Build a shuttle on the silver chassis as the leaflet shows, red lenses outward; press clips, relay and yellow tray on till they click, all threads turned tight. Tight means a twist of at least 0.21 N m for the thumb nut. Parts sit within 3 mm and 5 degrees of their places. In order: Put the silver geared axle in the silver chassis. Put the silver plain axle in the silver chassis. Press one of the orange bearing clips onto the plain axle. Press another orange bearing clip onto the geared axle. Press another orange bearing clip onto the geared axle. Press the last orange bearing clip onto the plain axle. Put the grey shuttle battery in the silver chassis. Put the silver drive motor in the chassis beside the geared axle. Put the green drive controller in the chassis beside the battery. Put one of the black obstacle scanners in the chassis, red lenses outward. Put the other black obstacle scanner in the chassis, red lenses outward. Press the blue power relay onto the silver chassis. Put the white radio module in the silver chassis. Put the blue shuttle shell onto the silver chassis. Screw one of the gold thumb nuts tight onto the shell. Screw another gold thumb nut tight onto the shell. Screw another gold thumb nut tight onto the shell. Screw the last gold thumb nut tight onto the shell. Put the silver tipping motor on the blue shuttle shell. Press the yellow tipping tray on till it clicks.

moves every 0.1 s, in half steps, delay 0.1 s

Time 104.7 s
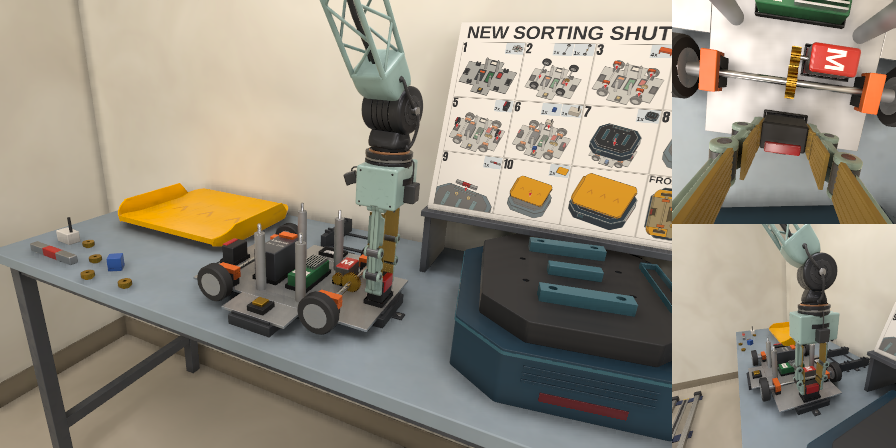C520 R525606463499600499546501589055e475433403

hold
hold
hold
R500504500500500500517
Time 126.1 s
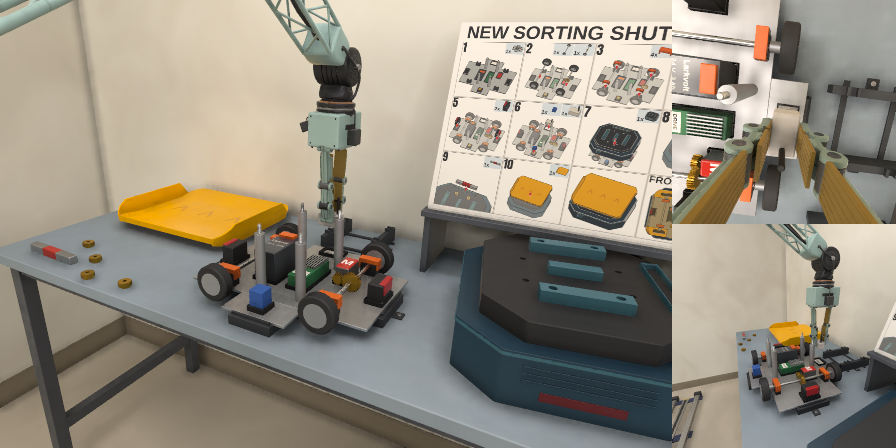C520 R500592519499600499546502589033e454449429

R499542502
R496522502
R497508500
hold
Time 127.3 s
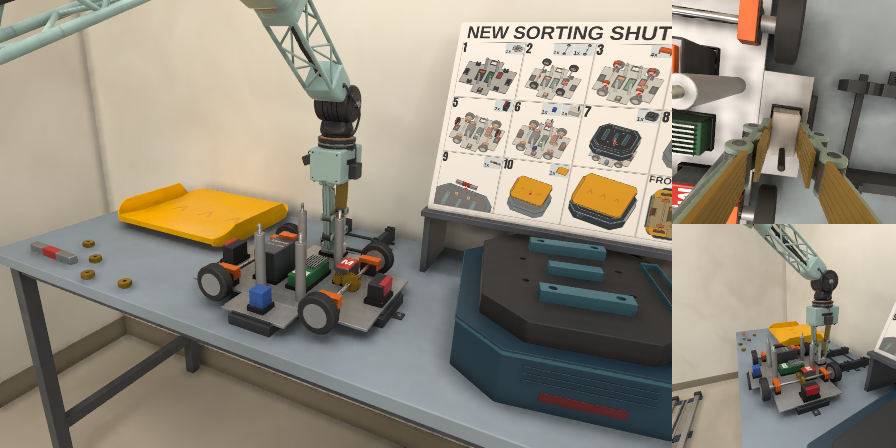C520 R501610519500600500546500589033e456458432

hold
hold
R500502500500500500517
hold
hold
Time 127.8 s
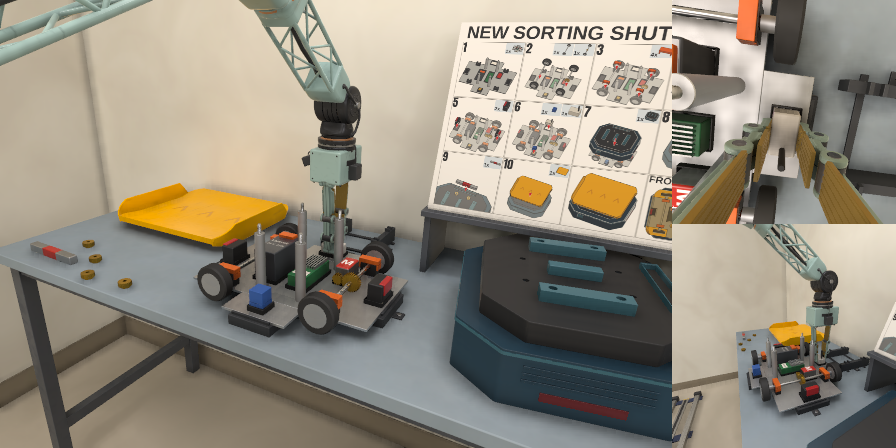C520 R501610519500600500546500589033e456458432

hold
hold
hold
R500488500
R500468500
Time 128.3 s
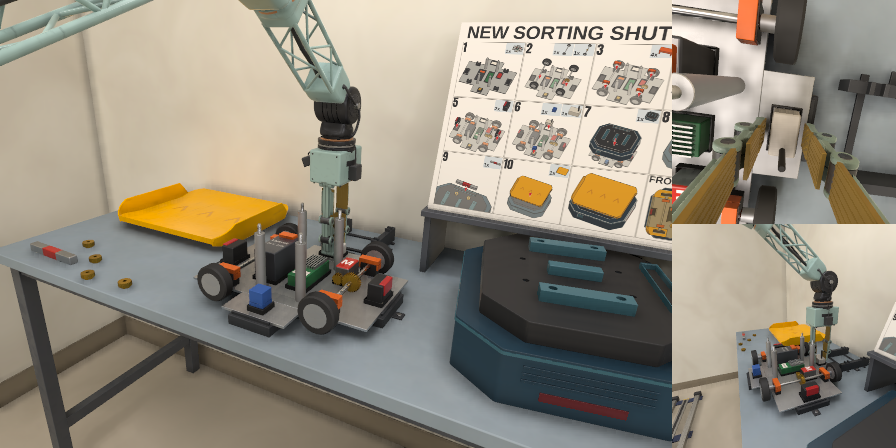C520 R501610519500600500546500589050e456458432

R500434500
R501406498
R510388493
R523388482499498502500
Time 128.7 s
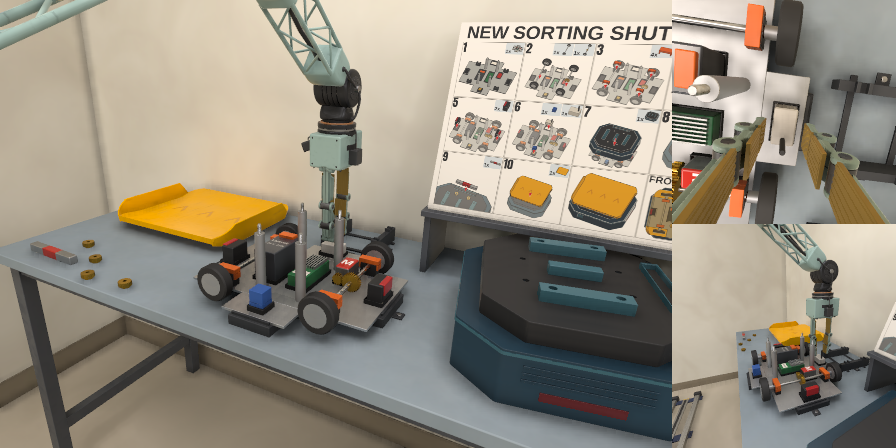C520 R501598519501600501546499589050e454450429

R544398470499496502497
R566410454
R582426441496496502500
R592440434
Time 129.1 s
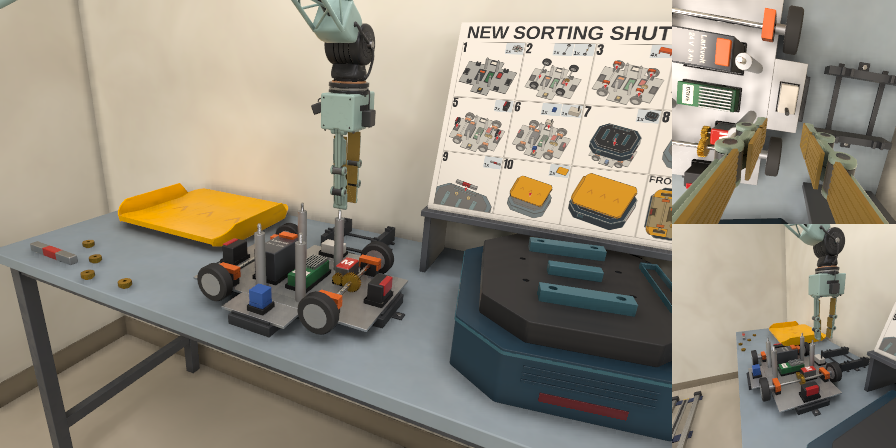C520 R509576513501600501544498590047e456438420

R598456430497496500500
R601466425497496500500
R603476426498496499500
R604484427498496499500
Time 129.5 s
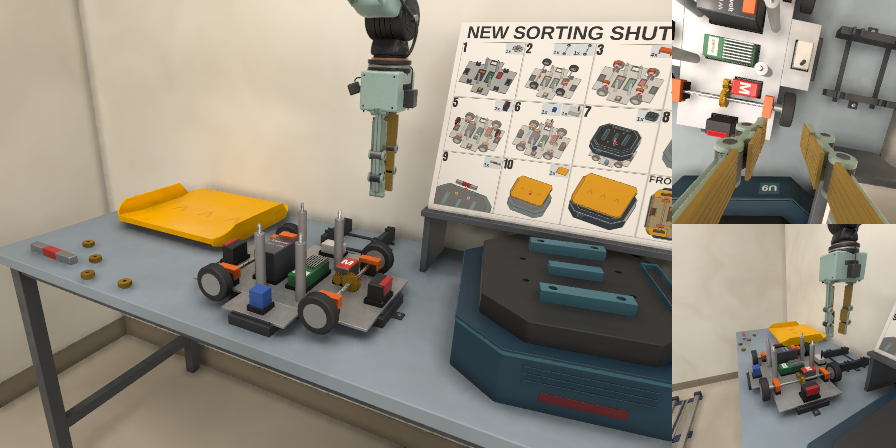C520 R529565498500600501541499591047e466433410

R604486424498496499500
R604490424498496499500
R604498424498496499500
R604500424498496499500
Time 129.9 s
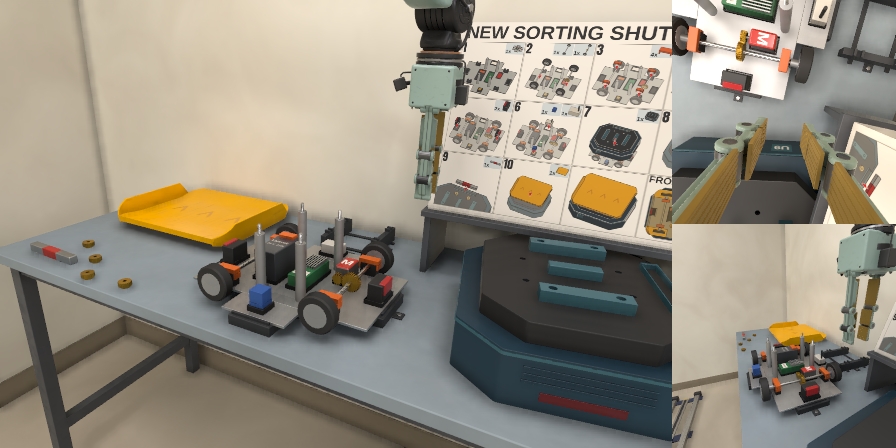C520 R551562483499600501538500592047e478433401

R604506424498496499500
R604508424500496497500
R604512424500496497500
R604516424500496497500
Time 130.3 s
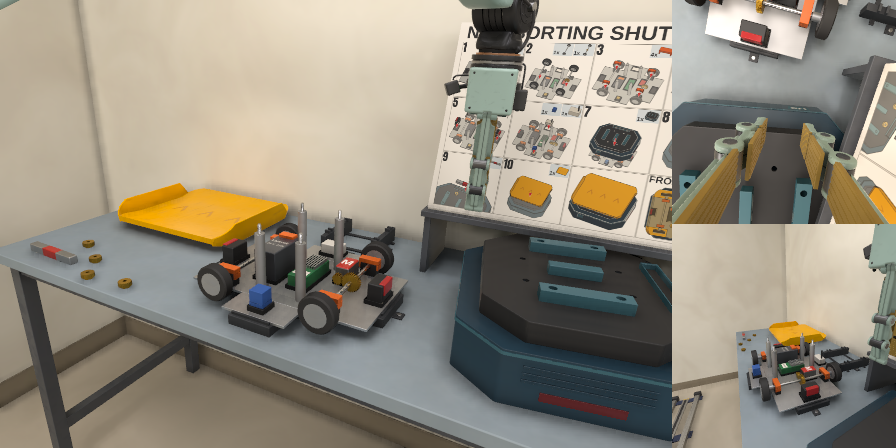C520 R573562467499600501535500594047e491439392

R604520427500496497500
R601524428500496497500
R600532429498496496500
R591540432498496496500
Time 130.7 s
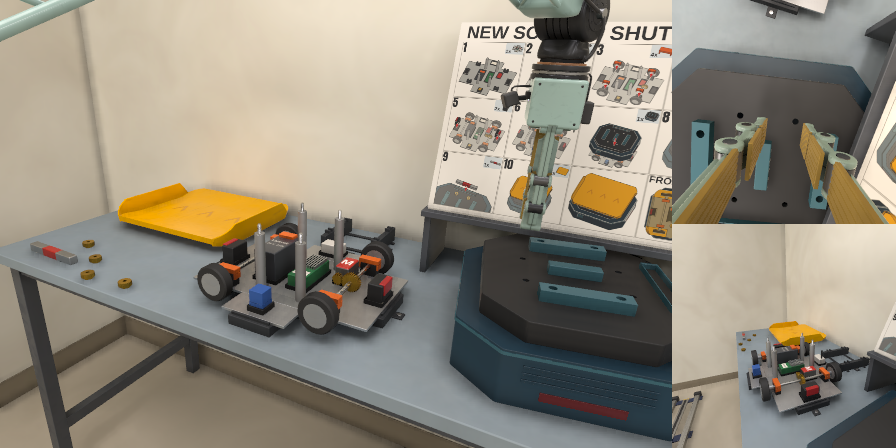C520 R595566451499600501532500595047e505448384

R572540448
R545536468
R522526486500500497500
R507512497
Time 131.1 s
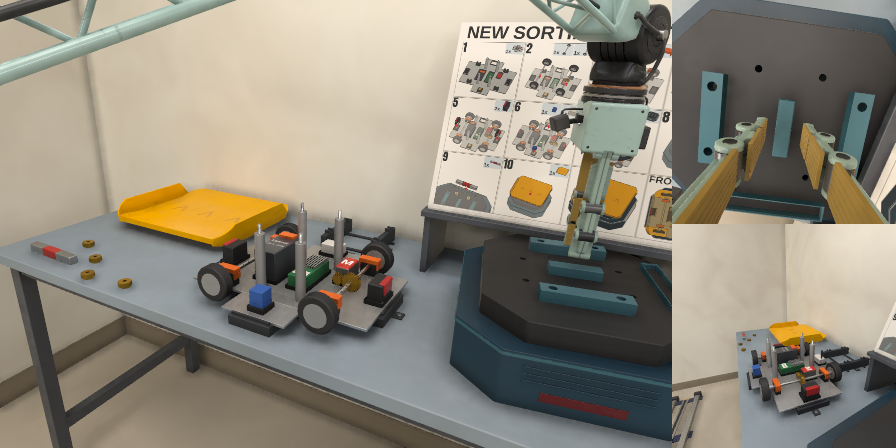C520 R611574440499600500530500595047e515460379

hold
hold
hold
hold
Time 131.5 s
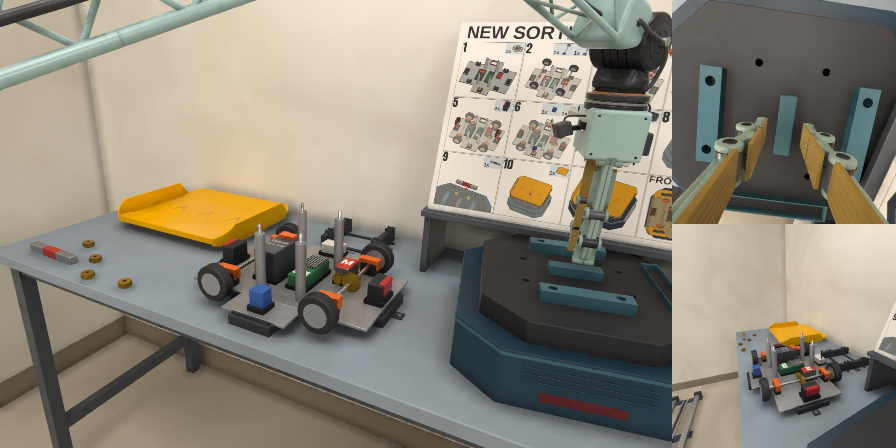C520 R612576439499600500530500595047e515461379

R499500502
hold
R499500502
hold
